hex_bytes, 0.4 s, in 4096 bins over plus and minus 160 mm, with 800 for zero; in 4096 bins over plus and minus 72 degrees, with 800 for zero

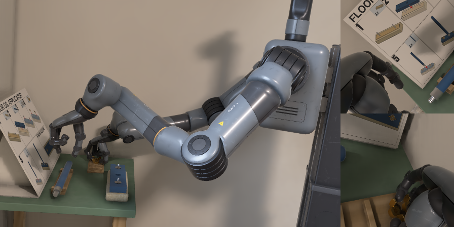R -229 518 1501, 0 100 0, -78 0 63, 14, tips 17 25 107, 26 67 109, 6 44 75, -13 40 66. L -261 358 1107, 1 100 1, 98 -1 -19, 22, tips 17 -20 123, 26 -73 124, 6 -44 75, -13 -40 67. Base. Camera 527, 2 19 98, 99 -11 0

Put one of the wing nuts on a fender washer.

807803832800800800DB4800800800800800800800800800800800800800800800800800800C58800800800800800800800800800800800800800800800
